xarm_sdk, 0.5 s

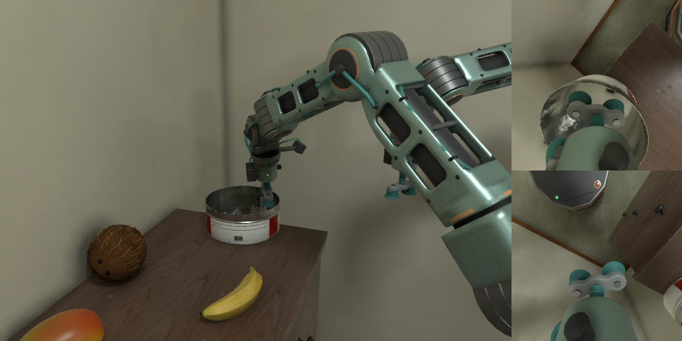R 453 75 930, 0 0 -100, 0 100 0, 40. L 675 284 878, 20 -15 -97, -91 33 -24, 40. Camera -158 715 1270, 85 -41 -33, -43 -90 0
right.set_servo_cartesian([452.9, 74.8, 929.9, -180.0, 0.0, -180.0])
right.set_gripper_position(850)
left.set_servo_cartesian([674.8, 283.7, 878.0, -166.1, -4.2, -110.6])
left.set_gripper_position(850)

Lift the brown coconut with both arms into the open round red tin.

right.set_servo_cartesian([452.6, 74.7, 930.0, -180.0, 0.0, -180.0])
left.set_servo_cartesian([672.2, 293.2, 920.6, -166.2, -4.2, -110.6])
